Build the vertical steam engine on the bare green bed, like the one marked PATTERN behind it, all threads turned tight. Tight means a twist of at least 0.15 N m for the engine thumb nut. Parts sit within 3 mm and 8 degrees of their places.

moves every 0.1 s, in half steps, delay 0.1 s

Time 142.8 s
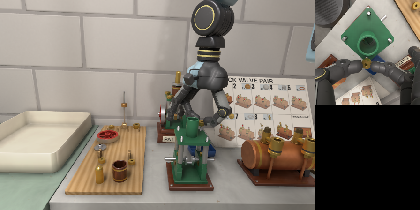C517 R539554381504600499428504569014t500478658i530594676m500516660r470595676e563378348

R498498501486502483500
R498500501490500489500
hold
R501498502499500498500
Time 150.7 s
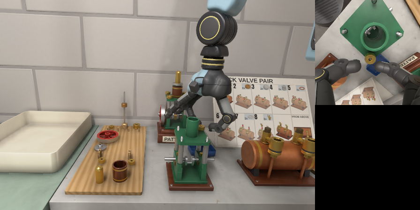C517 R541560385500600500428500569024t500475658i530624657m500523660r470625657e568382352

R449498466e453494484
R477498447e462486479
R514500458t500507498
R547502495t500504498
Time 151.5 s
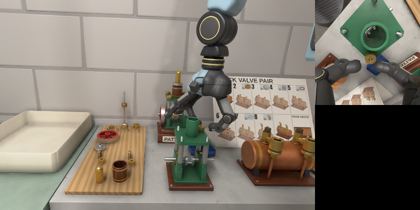C517 R541559385500600500428500569024t500475658i530624657m500523660r470625657e568382352

R449500466
R474502445
R514502458t500506499
R547502495
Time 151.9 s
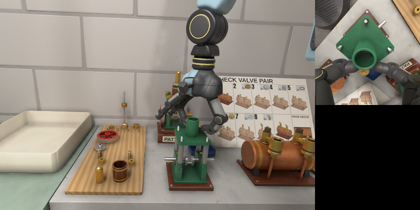C517 R537560377500600500428500569025t500474658i530624657m500522660r470625657e561380349

R552498530t500501500
R518498530
R482500508
R469500495m500495498
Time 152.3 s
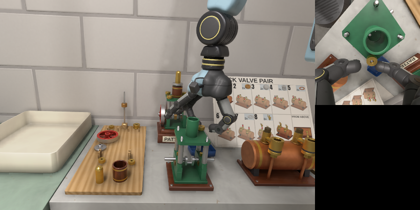C517 R541559381500600500428500569025t500475658i530624657m500524660r470625657e566381351

Rm500497499
Rm500499500
Rm500501501
hold
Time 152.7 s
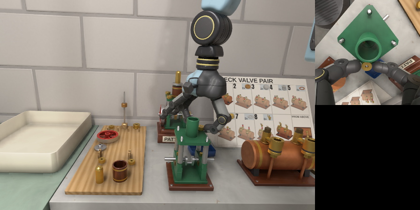C517 R539559381500600500428500569023t500475658i530624657m500521660r470625657e564381350

Rm500501500
hold
hold
hold
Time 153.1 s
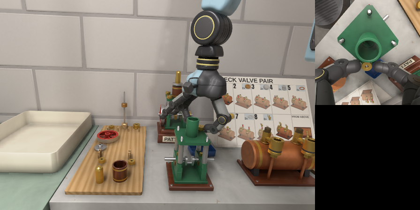C517 R539559381500600500428500569024t500475658i530624657m500522660r470625657e564381350

hold
R502500520
R501500535
R480500511
R462500472t500503499
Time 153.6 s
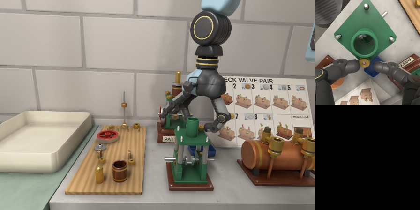C517 R540559385500600500428500569027t500472659i530624657m500522660r470625657e565382352

R477500449t500505498
R514500458t500507497
R549500497t500504499
R553498535t500501500
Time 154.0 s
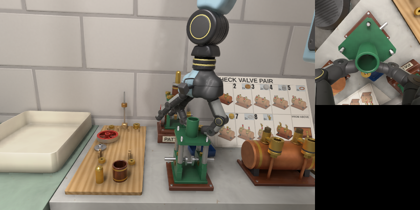C517 R538559376500600500428500569024t500475657i530624657m500522660r470625657e563380349

R521500552
R482502542t500499500m500494498
R449500504
R449500464m500499500
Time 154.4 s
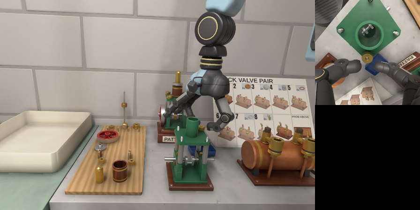C517 R540559385500600500428501569025t500474658i530624657m500523660r470625657e566382352

R472502446
R514502458t500506499
R549500495
R555498533t500501500
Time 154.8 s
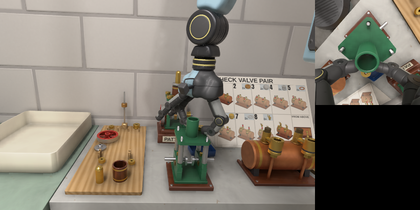C517 R538560376501600500428500569024t500475658i530624657m500522660r470625657e563380349

R521500552
R481502544m500493497
R449498506m500498499
R449498466
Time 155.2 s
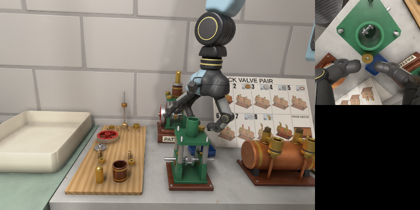C517 R540560385500600500428500569025t500474658i530624657m500522660r470625657e566382352

R477500447
R514502458t500506498
R549502495
R553498533
